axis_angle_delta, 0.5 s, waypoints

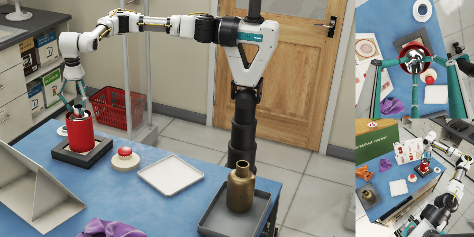R 479 -609 220, 0 0 -100, -52 85 0, 44, tips 0 -27 199, 25 15 199, -25 15 200. Base. Camera 1888 360 1140, -81 -30 -50, -35 94 0

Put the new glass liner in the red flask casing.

position: 0.0 0.0 4.1; gripper: 6.9; thumb: 0.0 -1.6 0.0; index: 0.9 0.6 0.0; middle: -1.0 0.6 -0.1
base: 0.0 0.0 0.0
